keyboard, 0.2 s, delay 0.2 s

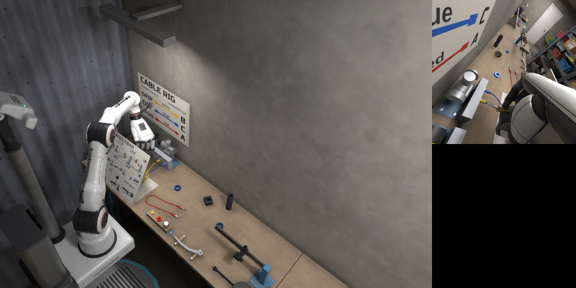R -299 1295 1335, -8 100 2, 61 6 -79, 0, tips 24 53 154, 26 78 156, 9 64 89, -14 61 79, -31 60 72. Base. Camera 1439, 5 68 74, 100 -8 0

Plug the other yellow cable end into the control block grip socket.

> a32 f31 w25 i3 q1 l1
